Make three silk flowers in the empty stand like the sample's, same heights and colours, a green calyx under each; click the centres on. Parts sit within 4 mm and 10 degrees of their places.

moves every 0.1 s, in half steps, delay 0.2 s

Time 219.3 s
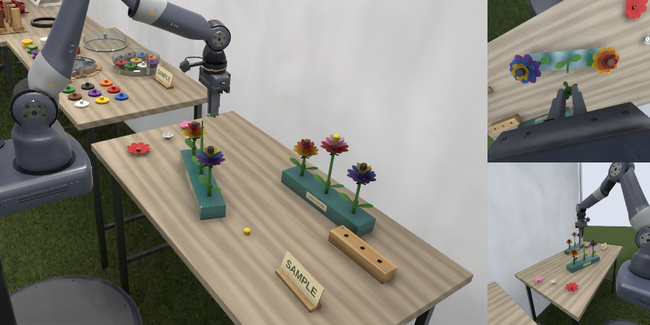C530 R489652579499600499453500588015e416555558

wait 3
R498498498
R499498496
hold
R498500498
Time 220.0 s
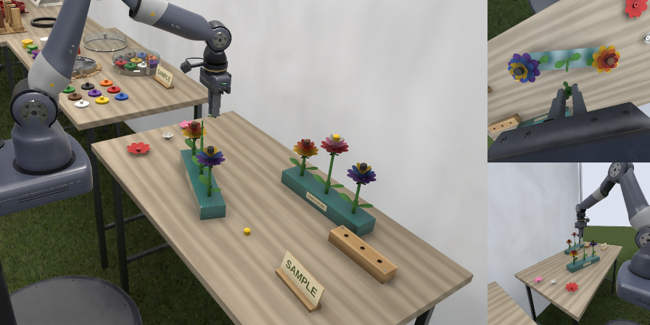C530 R489652579500600500453500588015e416555558

hold
hold
R483500494
R467502489
R463502487
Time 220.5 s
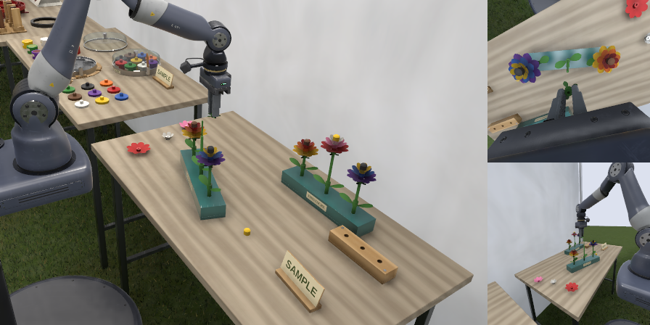C530 R487652579499600500453500588015e415554558

R469504490
R479504493
R488504496
R494508497
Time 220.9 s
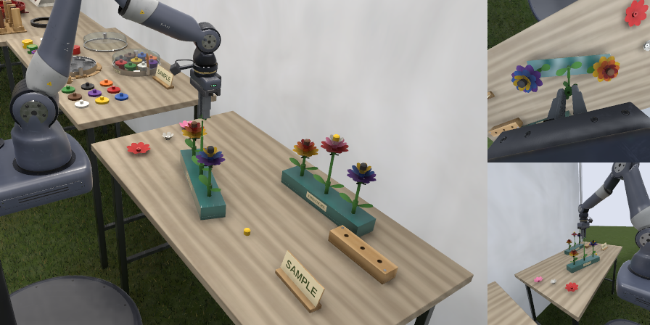C530 R481653577500600500453500588015e411552556

R498510498
R500512498
R500512500
R500508500
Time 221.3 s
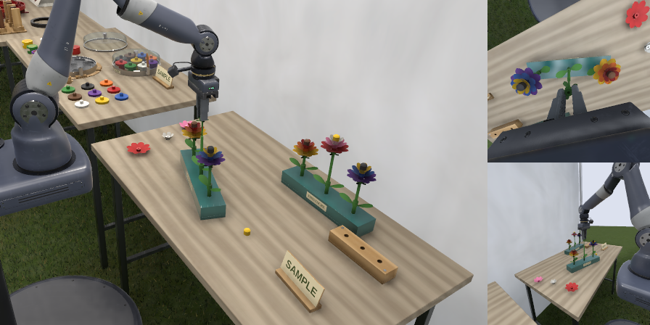C530 R480655577500600500453500588015e411552556

hold
R498500498
hold
R498502498
R498514500
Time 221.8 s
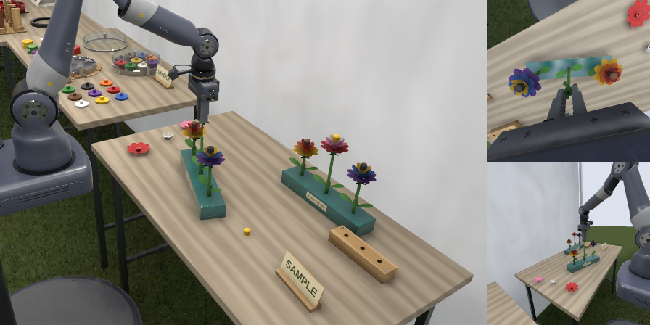C530 R481656577500600500453500588015e412552557

R498528500
R500538500
R500542498
R500534498
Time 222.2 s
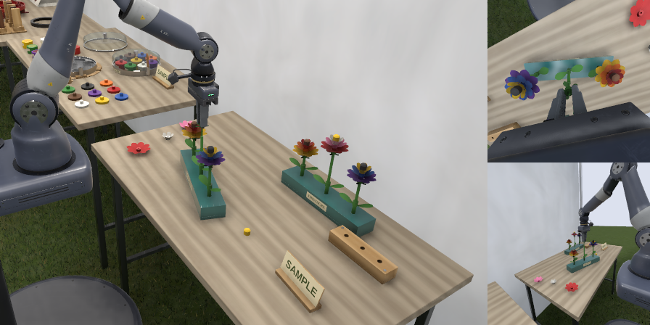C530 R480662577499600500453500588015e414554557

R498522498
R498512500
R498504500500500500508
hold
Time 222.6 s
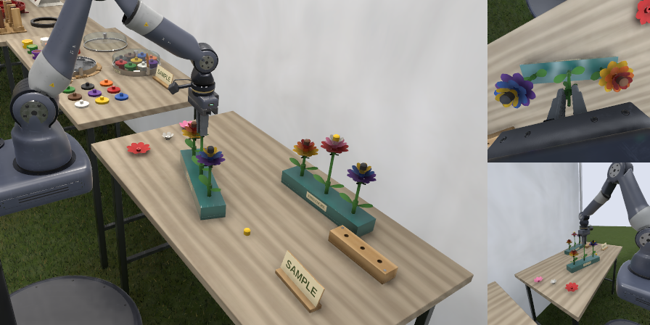C530 R480667577500600500453500588015e417555558

hold
R500500498
hold
hold
hold
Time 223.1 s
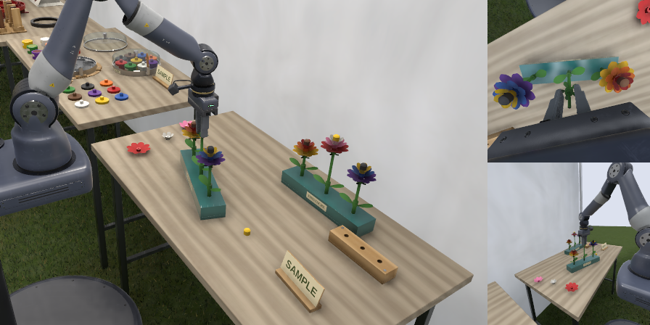C530 R481668577499600500453500588023e417555558

R498472500
R498444500
R496432499
R490438503500500500540
R470466510500502500540
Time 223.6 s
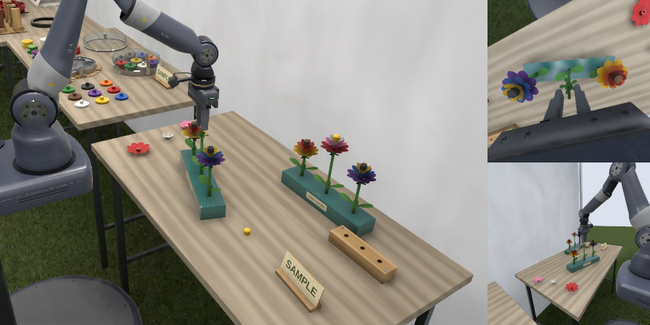C530 R480658577500600500453500588023e413553557

R449498519500502500540
R430530527500504500540
R419548535500506500540
R416556539502506500537
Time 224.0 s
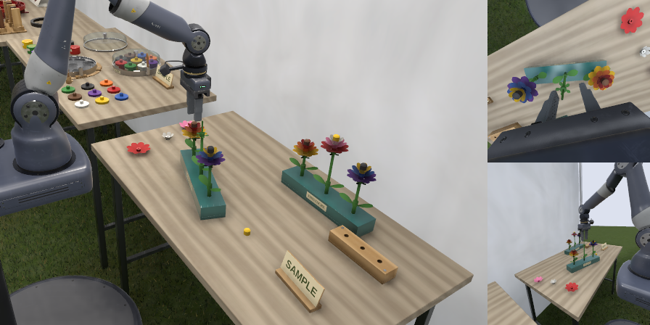C530 R470657581500600499454500589052e405550557

R418560541502506500500
R421562544500506500500
R423562548500506500500
R422562552502506500500
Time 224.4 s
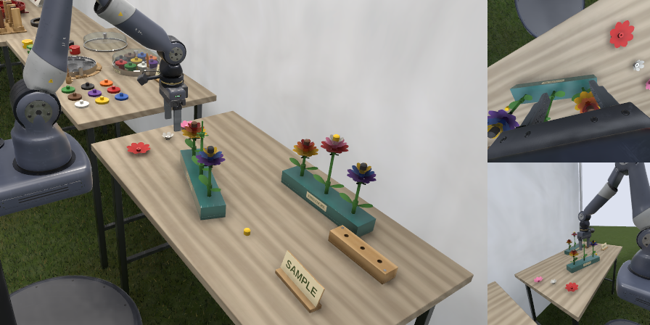C530 R453670591500600499459501591088e402549562

R426562555502506500500
R427560559502508502500
R431558563502508502500
R434558568500506500500
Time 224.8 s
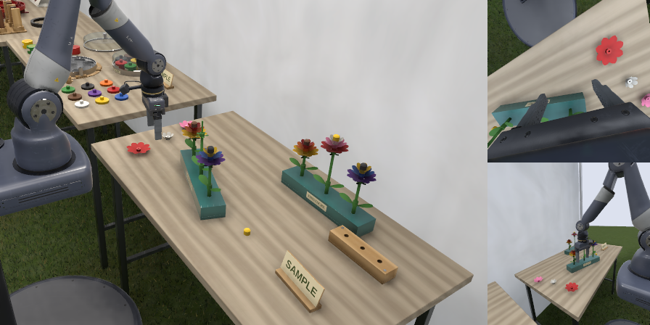C530 R438683604500600500463500593089e404553573

R440556573500506500500
R447552578502506500500
R455552577502504500500
R470548560502504500500
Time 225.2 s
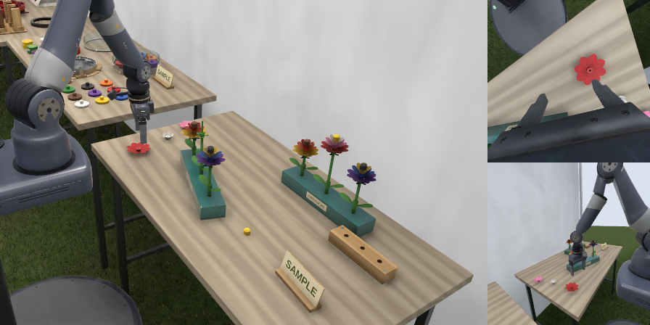C530 R425696620501600499468501595089e403561590

R484542540
R493524519
hold
hold
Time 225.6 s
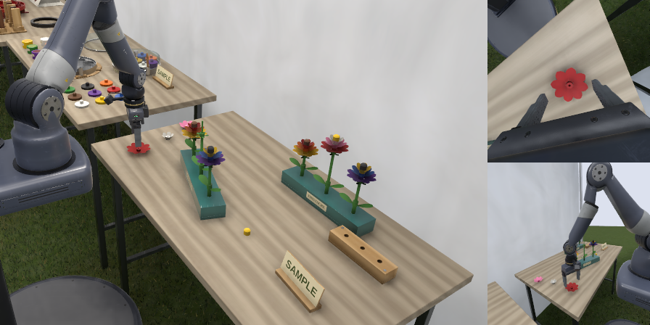C530 R420705630501600500470501595089e403568600

hold
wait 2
R502498498
hold
R502498498
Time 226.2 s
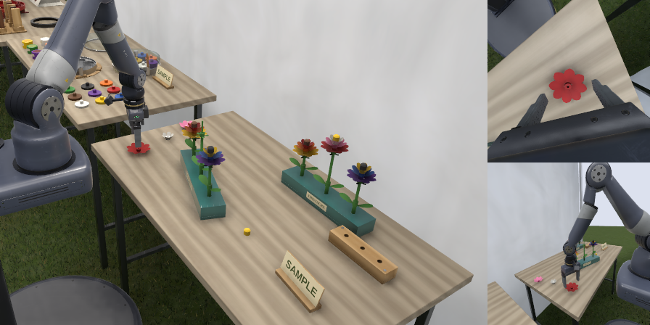C530 R420705630501600500469500595089e403568600

hold
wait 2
R502516498
R505534497
R505538497500500502500
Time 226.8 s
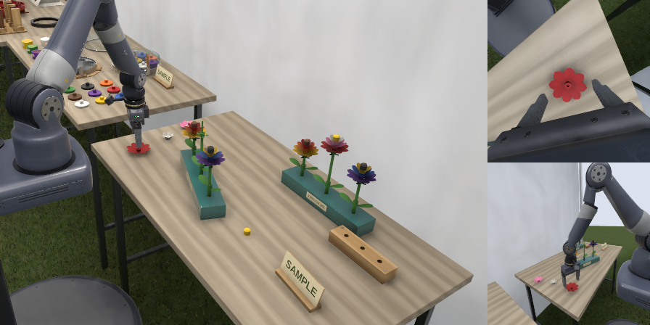C530 R421705630501600500469500595089e404569601

R505530497
R504522499
R502514498
R500508498
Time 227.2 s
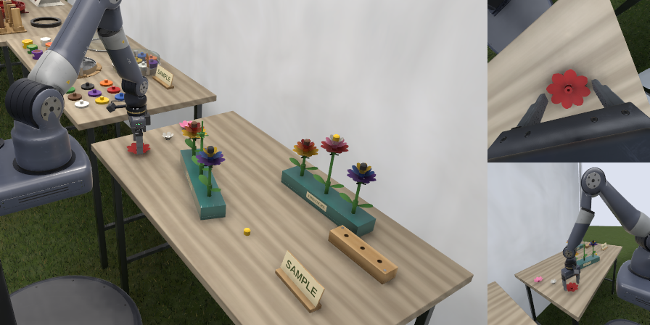C530 R422713630500600500470500595089e407574605

hold
hold
R500500498500500500497
hold
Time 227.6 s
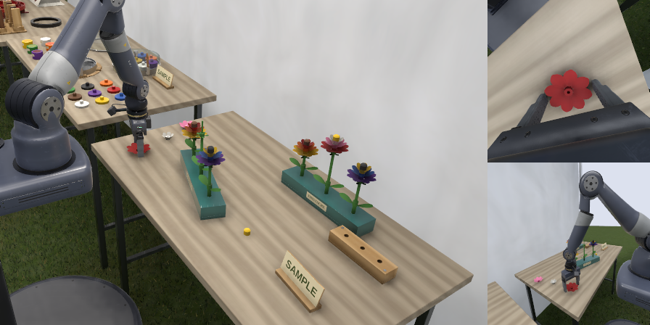C530 R422714630500600500469500595089e408575606

hold
R498498498500500500497
hold
R500498498500500500497
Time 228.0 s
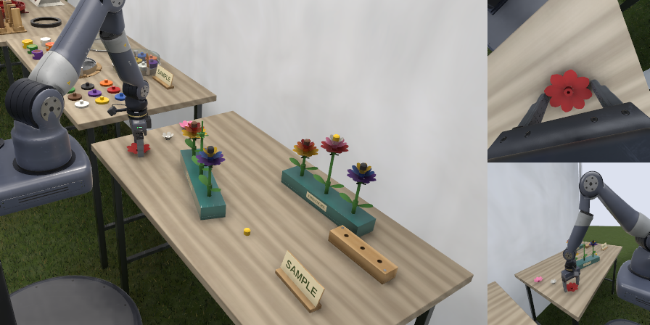C530 R422714630500600500470500595083e408576606

hold
R500498498502500500497
hold
hold
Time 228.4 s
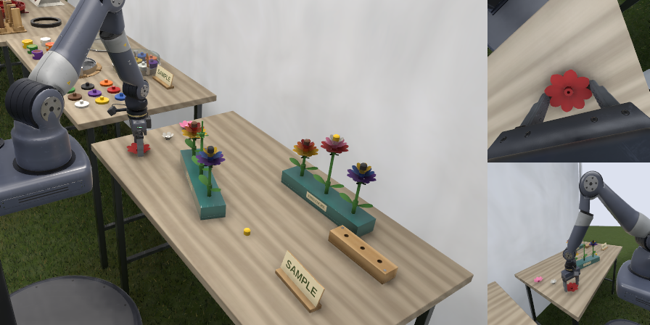C530 R422714630499600500470500595079e408575605

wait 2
R501472496
R505444495
R518420484
R532412472
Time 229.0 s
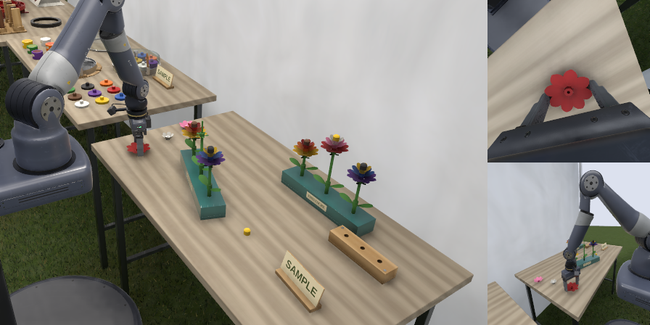C530 R422710629499600500469499595079e406571602

R545406464500502500500
R552410459
R559416455498504500500
R561422454
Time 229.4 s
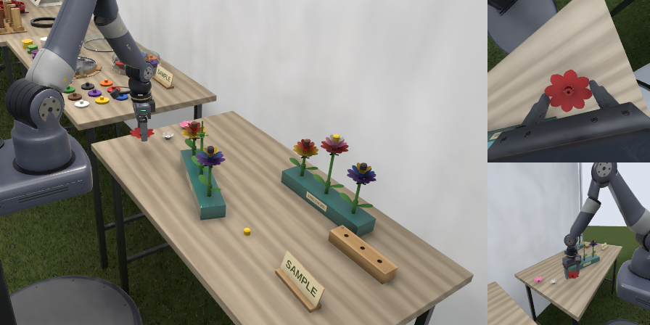C530 R430691623500600501470499595079e404559586

R565426454500502500500
R569430453500502500500
R569434451498504500500
R574434447
